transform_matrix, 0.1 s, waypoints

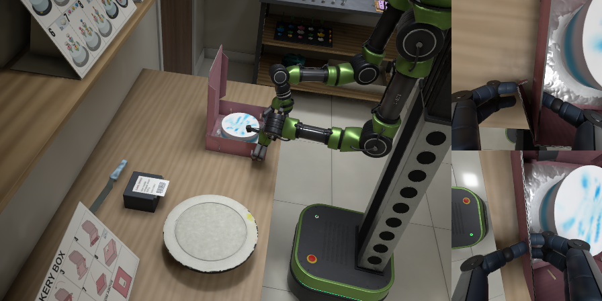R 458 -55 55, 28 22 -93, 96 4 29, 0, tips 0 -7 127, 12 7 129, -12 6 130. L 487 117 39, 26 2 -97, 4 -100 0, 28, tips 0 23 129, 12 -22 130, -12 -22 130. Base. Camera 360 1401 1221, 14 -72 -68, -97 -24 5
right matrix: -0.098 0.956 0.277 0.458 0.975 0.035 0.221 -0.055 0.202 0.292 -0.935 0.055; gripper: 0.000; thumb: 0.000 -0.007 0.127; index: 0.012 0.007 0.129; middle: -0.012 0.006 0.130
left matrix: 0.966 0.044 0.257 0.487 0.041 -0.999 0.016 0.117 0.257 -0.004 -0.966 0.039; gripper: 0.028; thumb: 0.000 0.023 0.129; index: 0.012 -0.022 0.130; middle: -0.012 -0.022 0.130
base: 0.000 0.000 0.000

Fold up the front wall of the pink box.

right matrix: -0.094 0.954 0.286 0.458 0.977 0.032 0.213 -0.054 0.194 0.299 -0.934 0.053; thumb: 0.000 0.002 0.123; index: 0.012 -0.002 0.124; middle: -0.012 -0.004 0.123
left matrix: 0.965 0.044 0.257 0.488 0.041 -0.999 0.015 0.114 0.257 -0.004 -0.966 0.039; gripper: 0.020; thumb: 0.000 0.019 0.129; index: 0.012 -0.017 0.130; middle: -0.012 -0.019 0.130
